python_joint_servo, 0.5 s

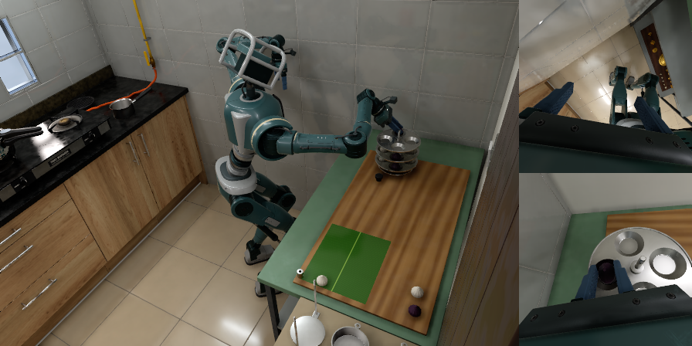R joints 90 35 -83 94 -135 96 86, 611 -228 178, 60 -38 -71, -54 -84 0, 29. L joints 14 117 21 132 133 -96 46, 251 299 267, 0 0 -100, 0 -100 0, 110. Torso joints 291. Base. Camera -265 -1489 1143, 15 78 -61, 95 -27 -12
right.servo_j([1.572, 0.614, -1.451, 1.636, -2.354, 1.674, 1.500])
right.gripper.move(0.029)
left.servo_j([0.236, 2.034, 0.362, 2.306, 2.317, -1.670, 0.806])
left.gripper.move(0.110)
torso.move(0.291)
base.move(0.000, 0.000, 0.000)

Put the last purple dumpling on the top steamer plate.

right.servo_j([1.570, 0.614, -1.452, 1.639, -2.356, 1.673, 1.504])
right.gripper.move(0.041)
